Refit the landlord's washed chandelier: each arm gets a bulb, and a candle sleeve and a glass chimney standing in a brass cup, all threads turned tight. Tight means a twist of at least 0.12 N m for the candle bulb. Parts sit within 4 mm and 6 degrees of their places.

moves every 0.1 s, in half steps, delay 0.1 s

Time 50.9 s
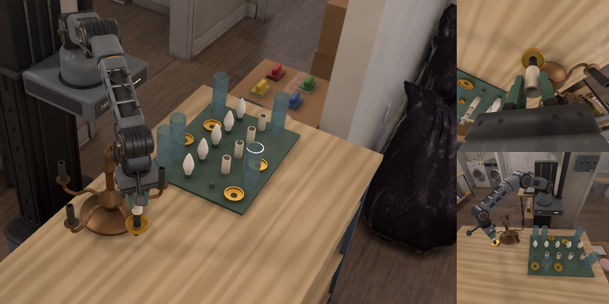C540 R464775517500600500407500463026e434701592

R501548498
R500548500
R500538500
R500526500
hold
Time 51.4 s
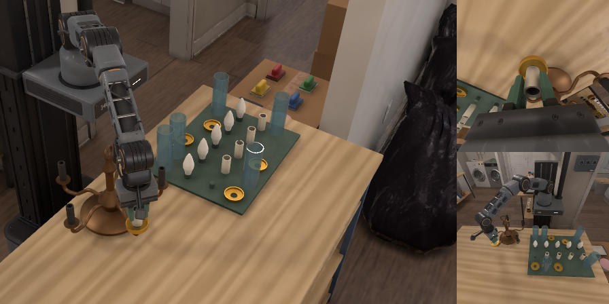C540 R464785517500600500407500463026e435705591

R500502500
hold
hold
R500502500500500500520
hold
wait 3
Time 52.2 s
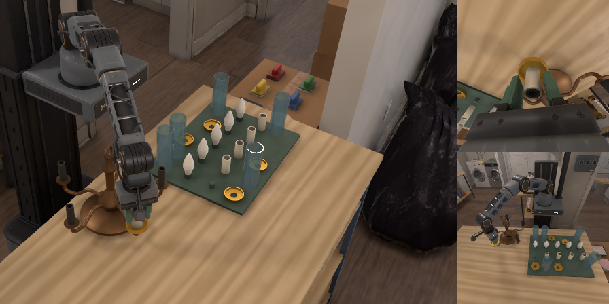C540 R464786517500600500407500463046e435706591

hold
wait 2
R500482500500500500507
R500460500
R503444503
R506438511500498500500
